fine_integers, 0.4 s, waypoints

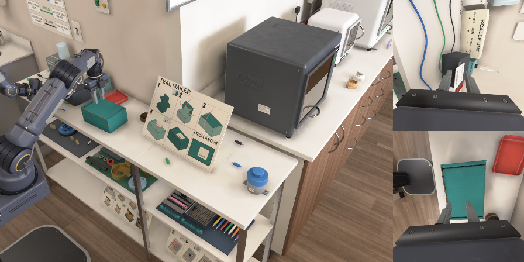R 579 -20 1010, -3 2 -100, 100 7 -3, 33. L 531 320 956, 90 -7 -43, 43 -3 90, 32. Base. Camera -254 -1287 1937, 62 49 -62, 62 -79 -1
57945,-1951,101028,-21250,-22676,67,3273,53119,32017,95560,15696,14595,9242,3188,0,0,0

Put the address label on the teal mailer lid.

62963,-3661,105574,-21296,-22760,-1184,0,53148,32001,95535,15694,14594,9245,3188,9,-9,-1
